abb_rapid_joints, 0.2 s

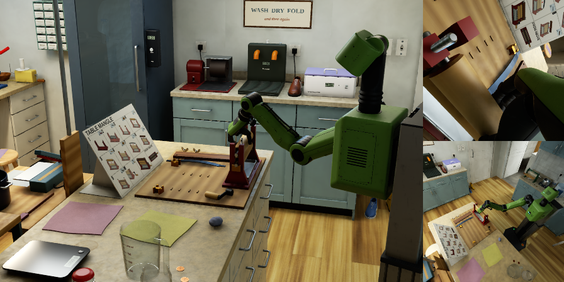R joints 51 15 75 -96 -40, 657 -344 154, -10 -52 -85, 91 30 -30, 36, tips 16 20 124, 25 70 125, 7 72 126, -10 43 55. Torso joints 715. Base. Camera -344 1417 889, 52 -79 -34, -84 -55 -1
MoveAbsJ [50.8,15.0,74.9,-96.4,-40.3], vmax, fine, tool0;
g_MoveTo 36.1;
Set_thumb [15.8,20.0,124.4];
Set_index [24.7,70.3,125.4];
Set_middle [7.4,71.9,125.7];
Set_ring [-10.0,42.9,55.4];
Set_torso [715.3];
Set_base [0.0,0.0,0.0];

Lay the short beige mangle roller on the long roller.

MoveAbsJ [50.6,15.1,75.4,-96.7,-40.3], vmax, fine, tool0;
g_MoveTo 21.3;
Set_thumb [16.3,30.0,122.4];
Set_index [23.7,65.3,124.4];
Set_middle [6.9,66.4,124.2];
Set_ring [-10.0,43.0,55.3];
